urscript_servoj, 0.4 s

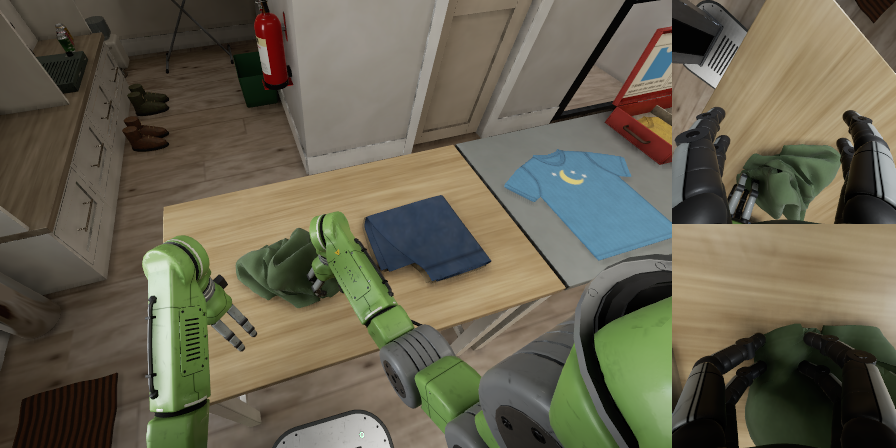R joints -13 -6 41 57 144 111 57, 486 -102 837, 1 1 -100, -17 98 0, 42, tips 19 -28 147, 18 30 147, -18 25 145, -18 -29 147. L joints -6 -27 53 87 119 149 -16, 405 165 951, 0 0 -100, 77 64 0, 126, tips 18 74 147, 18 -74 147, -18 -74 147, -18 74 147. Torso joints 813. Base. Camera 102 -18 1650, 57 -15 -81, -25 -97 0
servoj([-0.2290, -0.1106, 0.7184, 0.9975, 2.5126, 1.9417, 0.9931]) # right
rq_move(171) # right
set_thumb([0.019, -0.028, 0.147]) # right
set_index([0.018, 0.030, 0.147]) # right
set_middle([-0.018, 0.025, 0.145]) # right
set_ring([-0.018, -0.029, 0.147]) # right
servoj([-0.0995, -0.4679, 0.9285, 1.5200, 2.0721, 2.6085, -0.2759]) # left
rq_move(0) # left
set_thumb([0.018, 0.074, 0.147]) # left
set_index([0.018, -0.074, 0.147]) # left
set_middle([-0.018, -0.074, 0.147]) # left
set_ring([-0.018, 0.074, 0.147]) # left
set_torso([0.813])
set_base([0.000, 0.000, 0.0000])

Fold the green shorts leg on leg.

servoj([-0.2313, -0.1048, 0.7103, 0.9886, 2.5132, 1.9377, 0.9971]) # right
rq_move(255) # right
set_thumb([0.019, -0.008, 0.141]) # right
set_index([0.018, 0.003, 0.138]) # right
set_middle([-0.018, 0.001, 0.138]) # right
set_ring([-0.018, -0.002, 0.138]) # right
servoj([-0.1003, -0.4678, 0.9302, 1.5186, 2.0705, 2.6100, -0.2765]) # left
set_base([0.000, 0.000, 0.0001])
